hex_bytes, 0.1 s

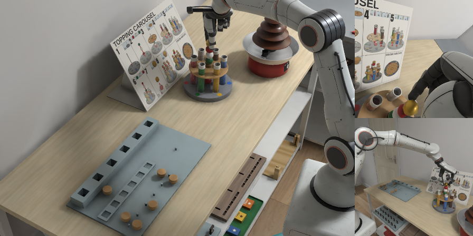R 128 1069 1679, 1 100 0, -8 0 100, 16, tips 17 40 177, 25 92 179, 9 63 99, -14 59 88, -31 58 80. Base. Camera 1290, 0 66 76, 100 0 0

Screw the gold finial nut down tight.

800800800800800800F447C282E80383A7C4804800800800800800800800800800800800800
